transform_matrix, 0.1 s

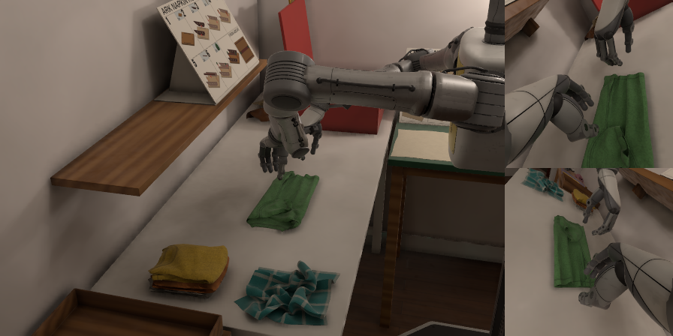R 556 -252 85, 2 3 -100, 55 83 4, 39, tips 14 23 134, 25 78 136, 7 78 136, -11 79 131. L 605 -62 107, 0 0 -100, -61 79 0, 38, tips 14 -24 134, 25 -78 135, 6 -78 135, -11 -79 132. Base. Camera 185 1414 888, 29 -85 -45, -95 -30 -4
right matrix: -0.833 0.552 0.019 0.556 0.553 0.833 0.032 -0.252 0.001 0.037 -0.999 0.085; gripper: 0.039; thumb: 0.014 0.023 0.134; index: 0.025 0.078 0.136; middle: 0.007 0.078 0.136; ring: -0.011 0.079 0.131
left matrix: -0.792 -0.610 0.002 0.605 -0.610 0.792 0.005 -0.062 -0.004 0.003 -1.000 0.107; gripper: 0.038; thumb: 0.014 -0.024 0.134; index: 0.025 -0.078 0.135; middle: 0.006 -0.078 0.135; ring: -0.011 -0.079 0.132
base: 0.000 0.000 0.000

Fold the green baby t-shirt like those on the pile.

right matrix: -0.874 0.485 0.024 0.550 0.485 0.873 0.039 -0.249 -0.002 0.046 -0.999 0.082
left matrix: -0.868 -0.497 0.003 0.611 -0.497 0.868 0.002 -0.085 -0.004 0.000 -1.000 0.105; gripper: 0.039; thumb: 0.014 -0.023 0.134; ring: -0.011 -0.078 0.132
